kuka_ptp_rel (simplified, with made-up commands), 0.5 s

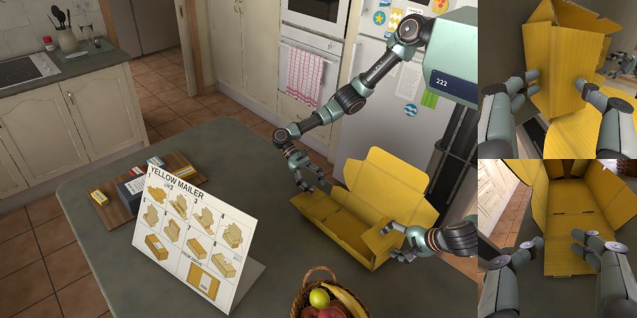R joints 20 22 51 82 -96 -21, 480 -229 40, -3 90 -44, 100 3 0, 39, tips 0 -29 146, 12 27 147, -12 27 147. L joints 16 4 84 46 -96 98, 511 110 78, 3 -66 -75, 2 -75 66, 51, tips 0 35 145, 12 -34 147, -12 -34 147. Torso joints 878. Base. Camera 1219 407 942, -41 -66 -63, -83 56 -4

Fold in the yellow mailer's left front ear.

R: PTP_REL {A1 -0.18, A2 -0.96, A3 7.91, A4 -8.51, A5 1.06, A6 6.58}
R: GRIP(125.8)
R: SET_thumb({thumb_x 0.0, thumb_y -41.3, thumb_z -1.0})
R: SET_index({index_x 0.0, index_y 38.3, index_z -0.8})
R: SET_middle({middle_x 0.0, middle_y 38.7, middle_z -0.8})
L: GRIP(49.0)
L: SET_thumb({thumb_x 0.0, thumb_y -0.7, thumb_z 1.3})
